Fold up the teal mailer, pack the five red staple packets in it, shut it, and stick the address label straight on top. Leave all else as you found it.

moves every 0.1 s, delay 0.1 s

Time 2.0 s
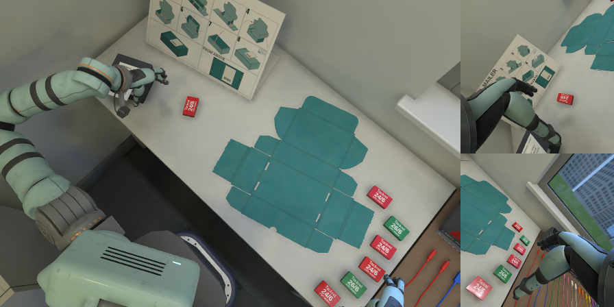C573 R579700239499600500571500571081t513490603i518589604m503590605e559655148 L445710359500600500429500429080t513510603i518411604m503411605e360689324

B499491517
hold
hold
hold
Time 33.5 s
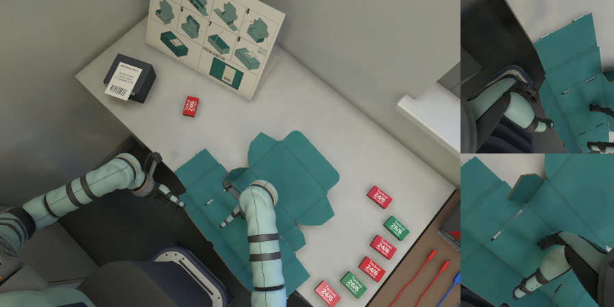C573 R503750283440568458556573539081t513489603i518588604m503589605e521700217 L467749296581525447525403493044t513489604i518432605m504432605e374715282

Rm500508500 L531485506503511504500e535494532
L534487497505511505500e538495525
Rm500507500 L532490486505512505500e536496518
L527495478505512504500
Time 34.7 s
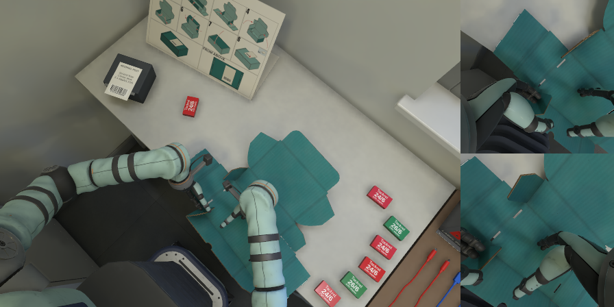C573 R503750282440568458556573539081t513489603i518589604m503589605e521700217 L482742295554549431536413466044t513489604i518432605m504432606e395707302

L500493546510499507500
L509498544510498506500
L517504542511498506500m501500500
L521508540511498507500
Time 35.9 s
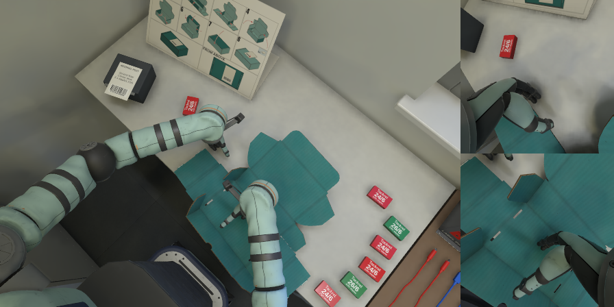C573 R503750282440568458556573539081t513489603i518589604m504589605e521700217 L494755335540582458557442441044t513489604i518432605m504432606e421697308

L490500491
L491499492
Rm500511498 L491499492
L491499491m499499500
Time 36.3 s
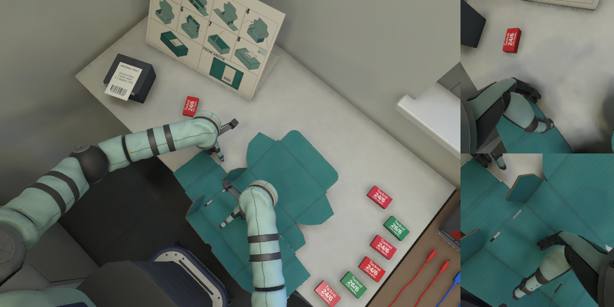C573 R503750282440568458556573539081t513489603i518588605m504588606e521700217 L490755331540582459557443441044t513489604i518432605m504432605e416699308

Rm500513497 L490499491
Ri500503499m500514497 L492499491m498499500
Rm500515496 L495500494
L499499498
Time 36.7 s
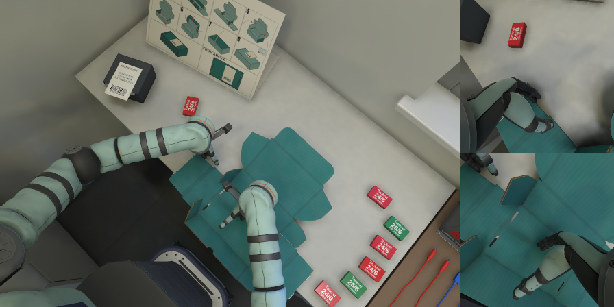C573 R503750282440568458555574539081t513489603i518587605m503587606e521700217 L486755328540582459557443441044t513489604i518432605m504432605e411700308

Ri500504499 L502493501
Ri500504498m501516496 L504487502
Ri500505498m501516495 L504489502
Rm501517495 Lm501500500
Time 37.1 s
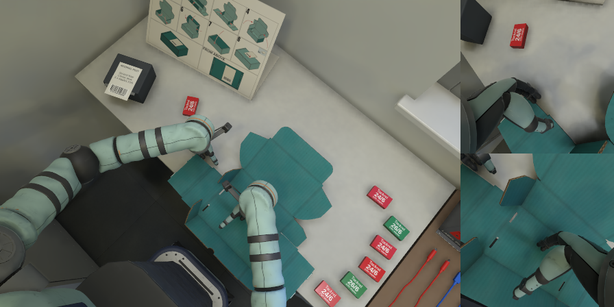C573 R503750282439567458555574538081t513489603i518587605m503587606e521700217 L487752329540582459557443441044t513489604i518432605m503432605e412699309

Ri500506498
Rm501517495 L500499499
Rm502517495 L497499497499499499500
Ri501506498 L483496486495496492500e470512494
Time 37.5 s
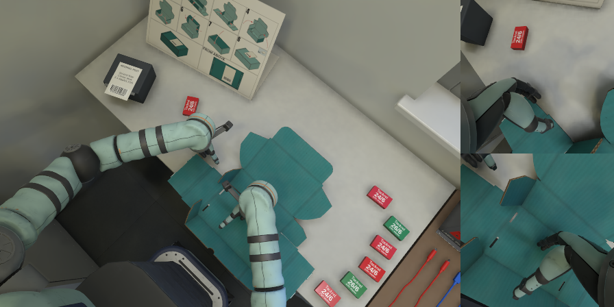C573 R503750282439567458555574539081t513489603i517588605m503589605e521700217 L487752329541581458557442442044t513489604i518432605m504432605e412699309

Rm502517496 L467492473490492485500e443519488
L458492468488491483500e432517481
L457494467487491482500e433514474
Ri500506497m501517495 L459496467486491482500e436512466
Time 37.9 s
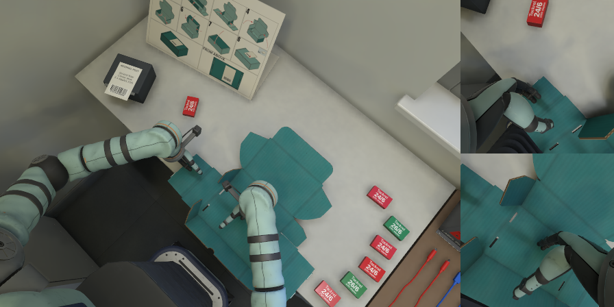C573 R503750282440568458556574538081t513489603i518589604m504589605e521700217 L471748316564562454546421459044t513489604i518432605m504432605e384706300

L460500468486491482500e441510458
L461506472487491482500e447509450
Rm501518496 L464514478487491482500e458508447
L478523491487491483500e481510456
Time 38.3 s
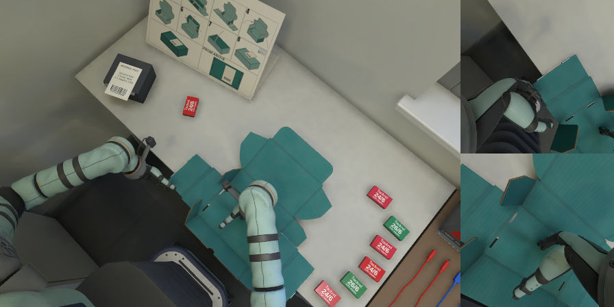C573 R503750282440568458556574538081t513489603i518589604m504589605e521700217 L455751304583532455527405482044t513489604i518432605m504432605e362711280

L494527504488491484500e502513471
Ri500502499 L507518511493495490500e513510491
Ri500499500m501518495 L514506514
L517499514
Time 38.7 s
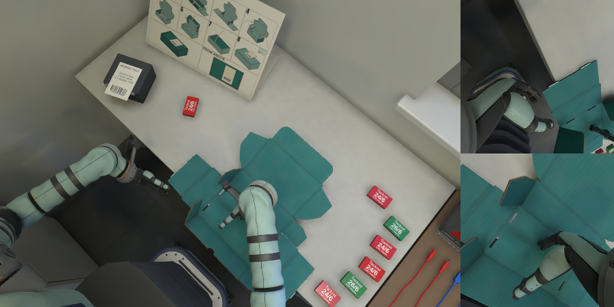C573 R503750282440568458556574538081t513489603i518589604m504589606e521700217 L456758308590513459512401494044t513489604i518432605m504432605e365714274

Rm501519494 L516496513
L510484508
Ri500503499 L506470501501499502500
Rm501520494 L508462494502499504500e493492511
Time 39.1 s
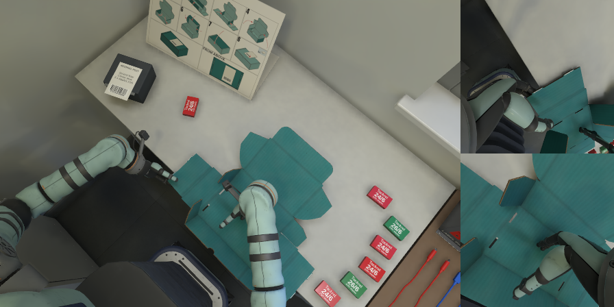C573 R503750282440568458556574538081t513489603i518586605m504588606e521700217 L461751311590515459514401494045t513489604i518432605m504431605e367713280

L513461489502500504500e498493514
Rm501520494 L518464486501501503500m500501500e503494515
Rm501520494 L523467484m500502500
L527471481500500500500
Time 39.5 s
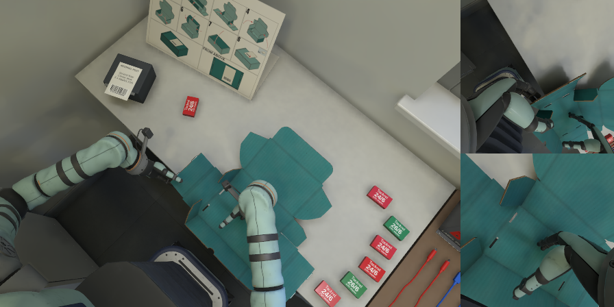C573 R503750282440568458556574538081t513489603i518588604m503589605e521700217 L468736306589520460519402491045t513489604i518432605m504431605e368710287

Rm501521493 L529478479
L531487477m500502500e524508504
L533494476m500502500e528511499
L534498474e530512496
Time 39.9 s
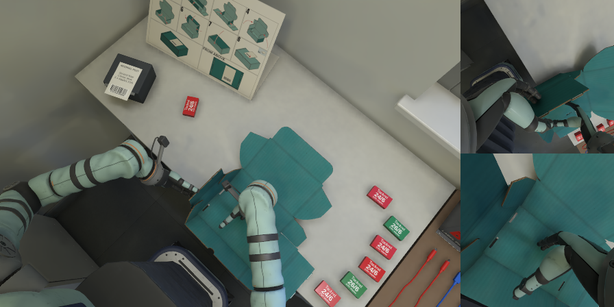C573 R503750282440568458556574538081t513489603i518588604m503589605e521700217 L481730296589520460519402491044t513489604i518432605m504432605e378713289

L529499477500500500500e534519478
Rm501521493 L505499497501500501500e516514479
Rm501522493 L480500518501500502500e489499496
L467502528501500502500e476491506
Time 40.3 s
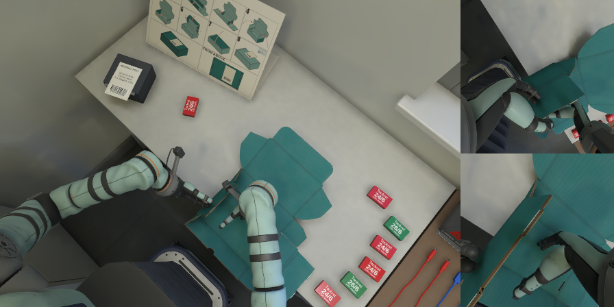C573 R503750282439567458555574539081t513489603i518588605m504589605e521700217 L484730295589522460520403490044t513489604i518432605m504434605e383717284

Ri500502499 L465503529501500502500m500499500e474490506
L466507528m500498500e475491502
Rm501522493 L468512526e477493498
Ri500502499 L470518523e481496493
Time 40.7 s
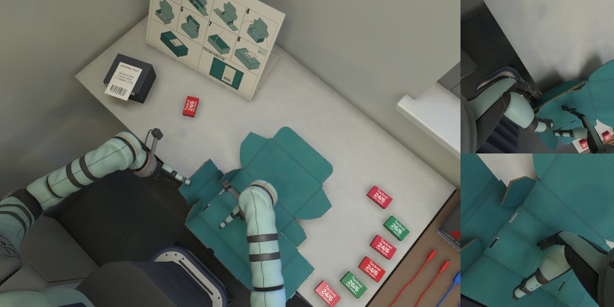C573 R503750282440568458556574538081t513489603i518587605m503589605e521700217 L468734307588524460522403490044t513489604i518432605m504432605e372713285

Rm501523493 L472518522t500503500i500497500m500497500e485497494
L479493519t500508500i500492500m500492500e486490506
R503501497t500503501i500498500m500509498 L487463515501501500500t500513500i500486500m500487500e486481520
R514490489500502501500t500508501i500493500m500494500 L499450505504507499500t500515500i500484500m500484500e493478529
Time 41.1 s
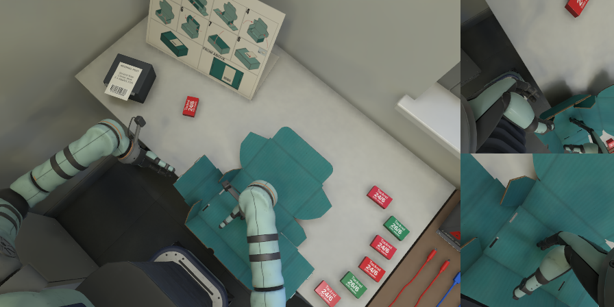C573 R503750282440567458556574538081t513490603i517585606m504590605e521700217 L459731316588524459521403489059t513496605i518424605m504424605e366708287

R527478481501506502500t500511501i500491500m499489500e531496477 L511450495508514498500t500514499i500487499m500486500e503480532
R533475474504515503500t500512500i500493499m500486501e539496464 L524460482512521498500e518486529
R536477470507524505500t500511500i500492499m500488500e533501452 L534472472514525497500e530494525
R537481468508528506500t500510500i500496500m500488500e524505448 L539487466515526496500e539503517
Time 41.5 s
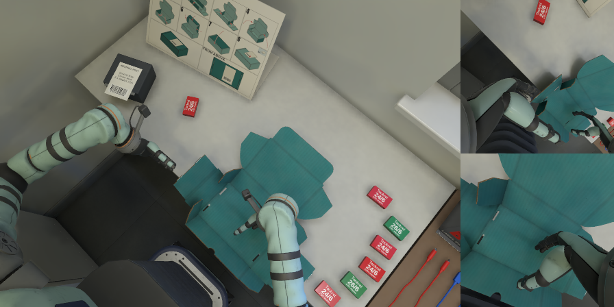C573 R516741273430567476560574530060t513504604i517574605m504578605e535700201 L468715310574530440512406468080t512509604i518412605m503411605e372702300

R538485468507528505500i500495500m500490500e518506447 L541498464515527496500e545508510
R539491471507528505500i500496500m500495500e510506450 L541504463515527496500e549510505
R541497473507528505500t500503500i500498500m500500499e503507453 L540507464515526496500e548509500
R546504476507528505500t500511499i500494500m500498500e497508458 L536513467515526496500e544510494
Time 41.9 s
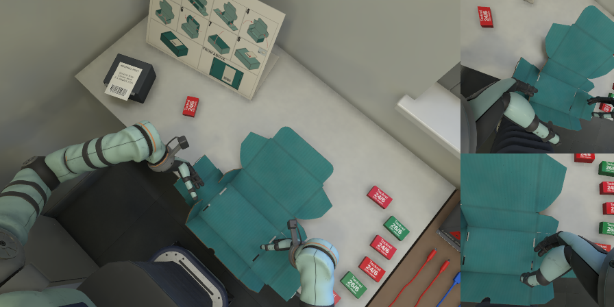C573 R533737262423561515563576512047t513510605i517569605m504569605e540703179 L485717293548543423490416447080t512510603i518413605m503410605e393706303

R548510480508528505500t500501500i500499500m500499500e492509467 L531521469515526496500e539511488
R543514490508528505500t500498500e488510480 L526530472515526496500e533513482
R535517503507528504500 L522536476516525496500e527513479
R526522519506525504500 L516539481516525496500e522511480
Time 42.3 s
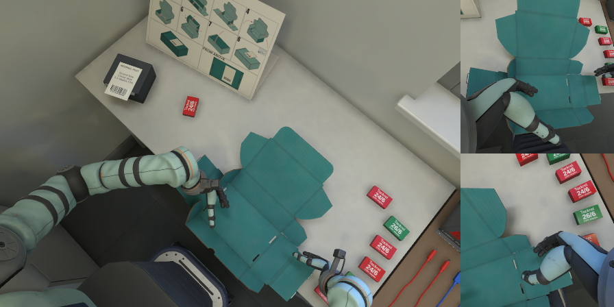C573 R553742259433552553558581495044t513512604i517568605m504568605e536707169 L497730281519559422462431439080t512510603i518413605m503410605e408711296

R517525528505519503500 L512539485514524497500e516508483
R508516521503511501500 L510538489509516498500e511508484
L508534491505507499500
L504523494
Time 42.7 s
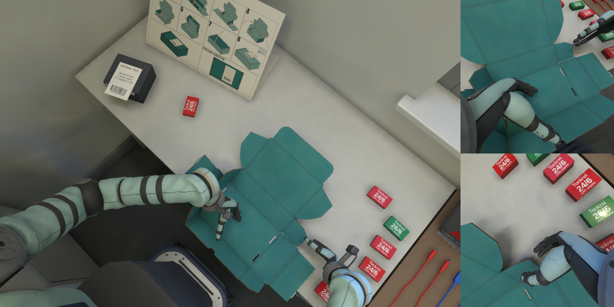C573 R558750267442546567554583489045t513511604i517568605m504568605e532710176 L501747276501570428444441442080t512510603i518413605m503410605e413714289

R498498500 L500512498
L499508500500499499500
L499507500
L498505499
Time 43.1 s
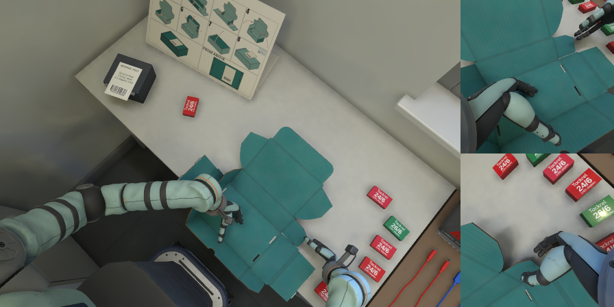C573 R558749267442547567554583489045t513511604i517568605m504568605e532710176 L502751276502571429444442441080t512510603i518413605m505414605e413715288

Lm498496500
Lm498494500
Lm497493500
hold
Lm496492500
R499498500 Lm496491500
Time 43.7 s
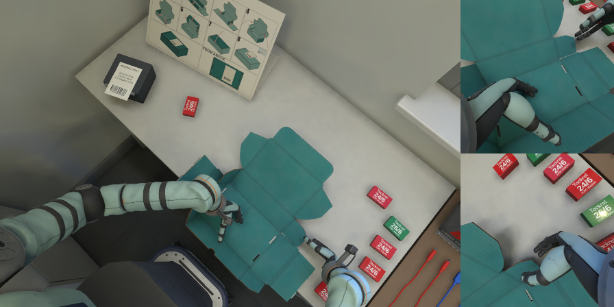C573 R558749267442547567554583489045t513511604i517568605m504568605e532710176 L502751276503571430444443440080t512510603i518413605m505414605e413715288

Lm496490500
R499498500 Lm495490499
Lm495489499
Lm495488498
hold
Lm495487498
L498504499m495486498
hold
Lm495485497
hold
Lm494484497
Lm494483496
hold
Lm494482496
Lm494482495
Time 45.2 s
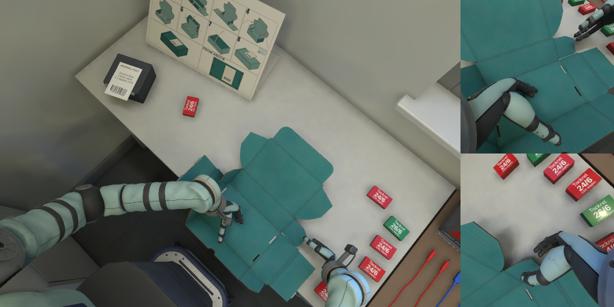C573 R558749267442547567554583489045t513511604i517568605m504568605e532710176 L502751275503571430443444440080t512510603i518413605m503413606e413715288

Lm494481495
hold
Lm495480495
hold
Lm495479494
hold
Lm495478494
hold
Lm495478493
Lm495477493
hold
Lm495477493
Lm495476492
hold
hold
Lm495475492
hold
hold
Lm495475491
hold
Lm495474491
hold
hold
hold
hold
hold
hold
hold
hold
hold
Lm495474491
hold
hold
hold
Lm495473490
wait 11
R488502514497500498500
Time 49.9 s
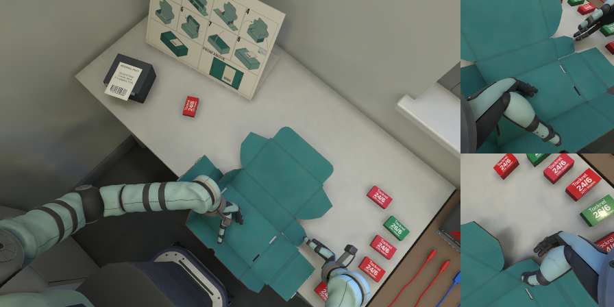C573 R558749267442547567555583489045t513511604i517568605m504568605e532710176 L502751275503571430443443440080t512510603i518413605m503411605e413715288

R477504524496500496500
R475495512498502497500
R476485495500504500500
R474482491502505502500
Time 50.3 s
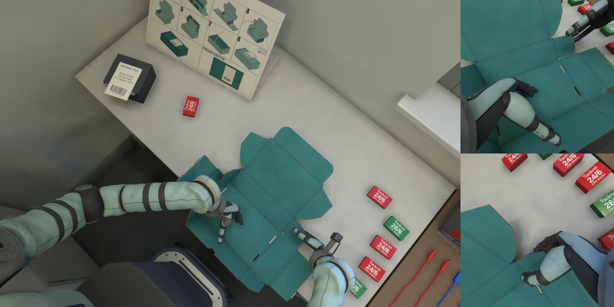C573 R549748272446551566557581485045t513511604i517568605m504569605e529712177 L502751275503571430443443440080t512510603i518413605m504412605e413715288

R471484498503505503500
R471490510503505503500m500498500
R473496519502505502500
R480504526502505502500
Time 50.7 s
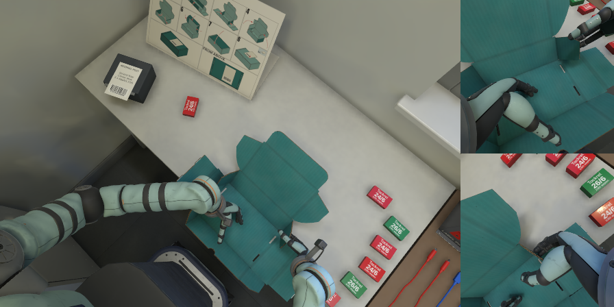C573 R537743273450547573553583484045t513511604i517568605m504569605e524716176 L502751275503571430443443440080t512510603i518413605m503411605e413715288

R487509527502505502500
R493507517i501499500
R500501503501501501500i501499500
R508494483501502504500 Lm495473490
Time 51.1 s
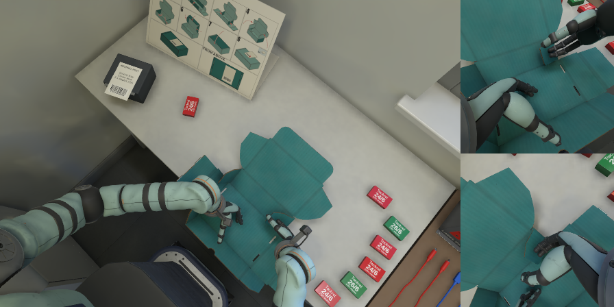C573 R532745281453544576551584483045t513511604i518568605m504568605e521717181 L502751275503571430443443440080t512510603i518413605m504411605e413715288

R515488465500503507500
R515488455499504509500
R512491452499504509500
R505495451500503509500
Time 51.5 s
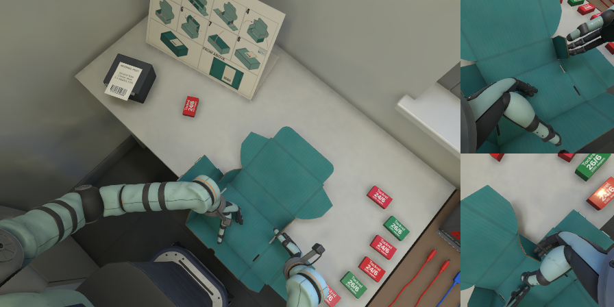C573 R537741266453539579541589480044t513511604i518567605m504568605e523716165 L502751275503571430443443440080t512510603i518413605m504411605e413715288

R499498451500503509500e490497455 Lm495474490
R493503452499504509500e484497456
R486508453499504509500e479497456
R478513458499503509500e473498460
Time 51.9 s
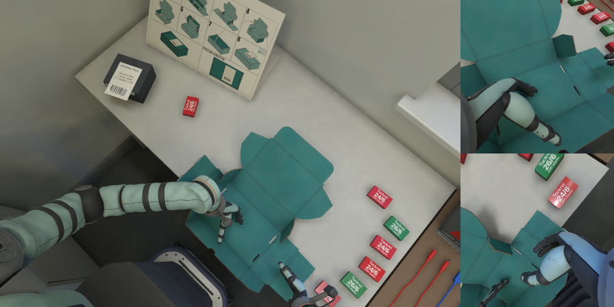C573 R536741244453534582528593477044t513511604i518567605m504568605e516715146 L502751275503571430443443440080t512510603i518413605m504411605e413715288

R474516464499503509500e469498466
R475516474499504509500e471499476 Lm495474491
R477515486499504509500
R478510506500503509500 Lm495475491
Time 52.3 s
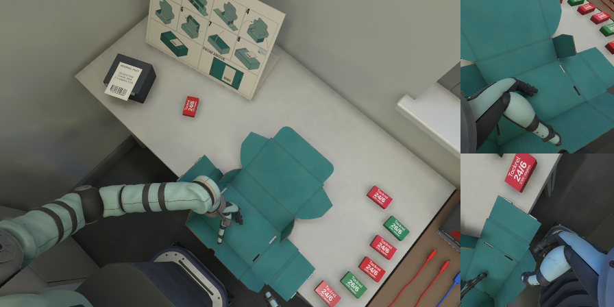C573 R525748230454528584514596475044t513511604i518567605m504568605e504715135 L502751275503571430443443440080t512510603i518413605m504410605e413715288

R480503524499502508500
R495493530497498504500
R510485529496493500500e533501528
R510484531495490498500
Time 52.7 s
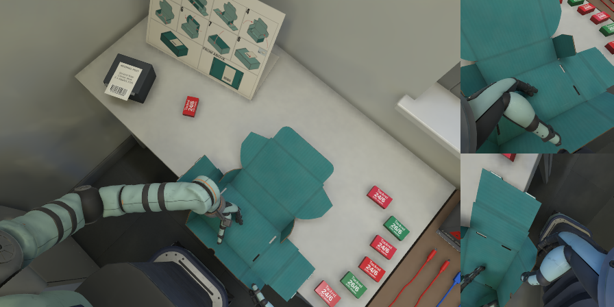C573 R519747239452526583506596473044t513511604i518568605m504568605e510717144 L502751275503571430443444440080t512510603i518413605m504410605e413715288

R502486534495489497500
R492490534495488496500i499500500
R482495530495487496500 Lm495476492
R474502523496488496500e505502529
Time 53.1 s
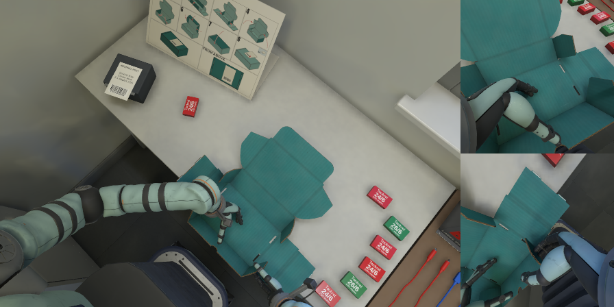C573 R518743252439535571516593468045t513511604i518568605m504568605e523715160 L502751275503571430443444440080t512510603i518413605m503410605e413715288

R472507515496489496500e497505522
R482505508
R497500502i501500500m500501500
R518493492503503501500 Lm495475491
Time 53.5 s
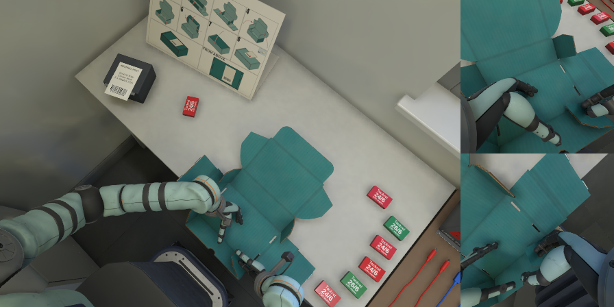C573 R509745257433541562524591466044t513511604i517568605m504567605e522717166 L502751275503571430443444440080t512510603i518413605m504411605e413715288

R535488483506507502500
R537492471508509503500m499501501e494496463
R530500460508510503500e482498455
R521507454507510503500e473498451
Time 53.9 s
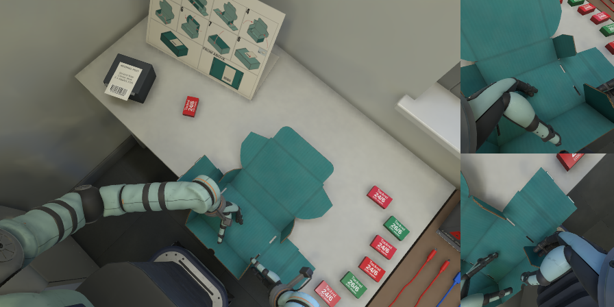C573 R522742247439533572518594472045t513511604i518568605m503569606e520715150 L502751275503571430443443440080t512510603i518413605m504411605e413715288

R515512453507509503500m500499500e467498455
R513520459507509503500e463500466 Lm495475491
R513527469507509503500
R513529485507509502500
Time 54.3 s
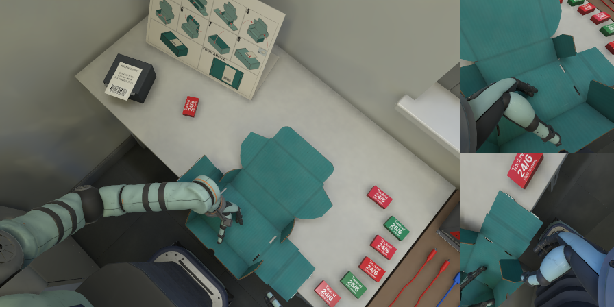C573 R529748228448522583510598481045t513511604i518568605m503568606e505714135 L502751275503571430443444440080t512510603i518413605m504410605e413715288

R513527498506509502500
R514517509503506502500
R514506515
R509500512
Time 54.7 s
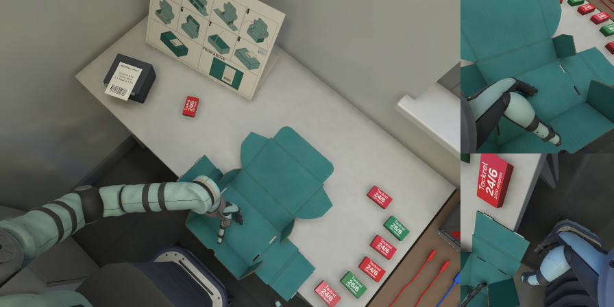C573 R535758228457513589506599488045t513511604i518568605m503568606e503717140 L502751275503571430443444440080t512510603i518413605m504410605e413715288

hold
hold
hold
hold
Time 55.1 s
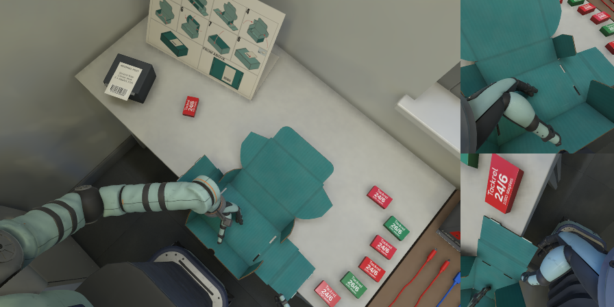C573 R537758230457514589506599487045t513511604i518568605m503568606e504717140 L502751275503571430443444440080t512510603i518413605m504410605e413715288

hold
R501500502
hold
R501500502
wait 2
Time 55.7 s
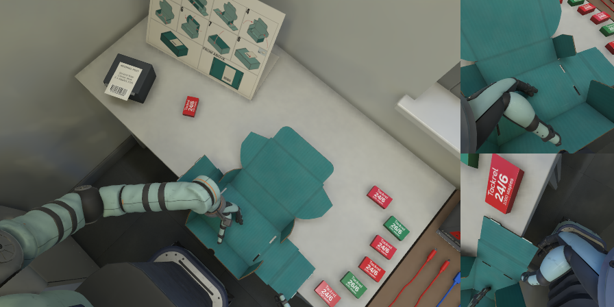C573 R537758230457514589506599487045t513511604i518568605m503568606e504717141 L502751275503571430443444440080t512510603i518413605m504410605e413715288

R507499508e503503509
R512497514
R508484512499500499500 Lm494476492
R502471507498500499500
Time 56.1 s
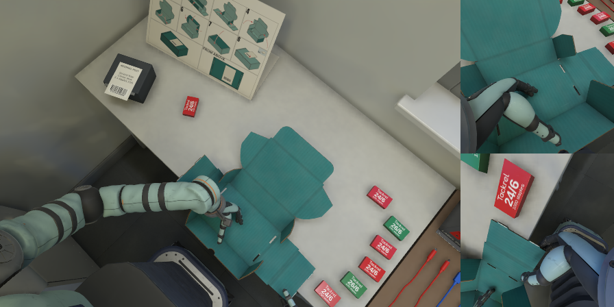C573 R540755234457515589507599487045t513511604i518568605m503568606e507718144 L502751275503571430443444440080t512510603i518413605m503411605e413715288

R496464508497500499500
R490462513496500498500e514494498
R486464519497500498500m501499499e513497504
R484467523e513498509
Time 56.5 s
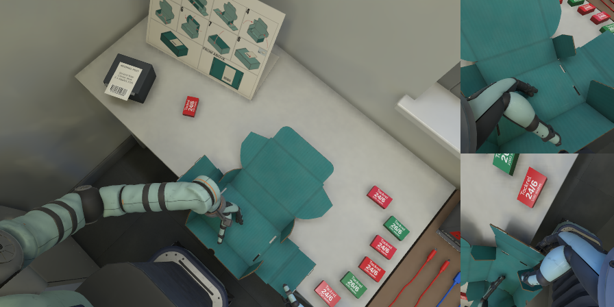C573 R536740239458520588509598482045t513511604i518568605m503569606e513715142 L502751275503571430443444440080t512510603i518413605m503410605e413715288

R482473527e512500515
R480478530e509503520 Lm495476491
R478487532m500498500e504507525
R476495534500500500500e498509528
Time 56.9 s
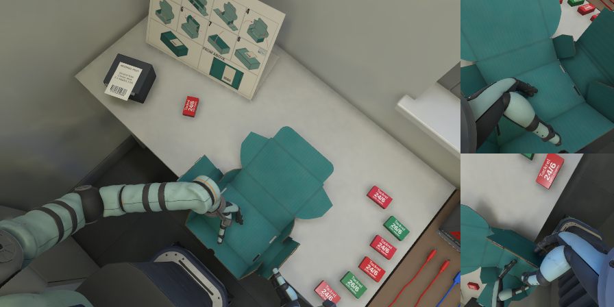C573 R527730251458521588509598482045t513511604i518568605m504568605e517716151 L502751275503571430443444440080t512510603i518413605m503411605e413715288

R475499534e490511531
R478500530501499499500t500497500i500503500m500502500e473516535
R500500509506492492500t500491500i500508500m499509500e476511515 Lm495475491
R523500487511486484500t500486500i500513500m499517500e493501489
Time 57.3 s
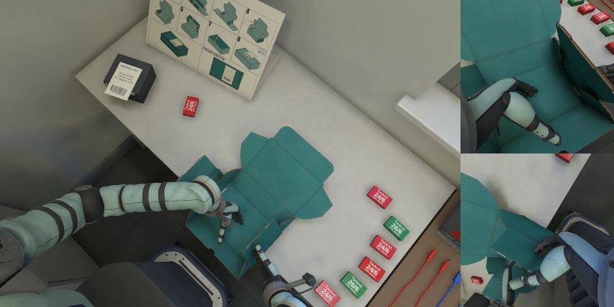C573 R521730261454520587516598486050t513508605i518571605m504570605e509721162 L502751275503571430443443440080t512510603i518413605m504411605e413715288

R535501478514483481500t500484499i500516499m499523499e503496479
R538501479515482480500t500486499i500513499m500521498e506495482
R538501481515482480500m500514498e507495487
R537501483515482480500m501501500e508495492
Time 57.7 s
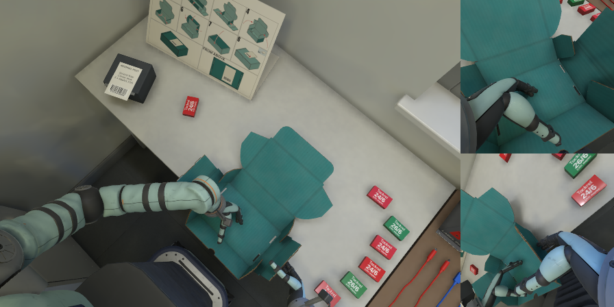C573 R536731251438518576544589515081t513490604i518589604m503595604e512719154 L502751275503571430443444440080t512510603i518413605m503411605e413715288

R538504485514482480500m500495502e510496498
R540507487514483480500e512496505
R538511491515483480500m500497501e513497512
R534514497515482479500e514497519 L499505501
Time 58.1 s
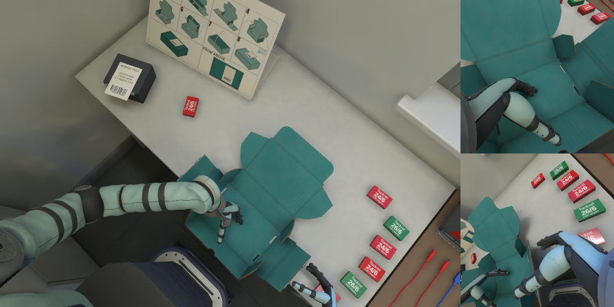C573 R552734244425523562559566547081t513490603i518589604m503590605e517717156 L502751275503571430443444440080t512510603i518413605m503411605e413715288

R526517506514482479500e513498526 L500500498
R519518513514483479500e512497531 L502496494
R513520516514483479500e512496533 L501496490500498500500
R508521516513483480500e511495533 L498499487503496498500m497486494
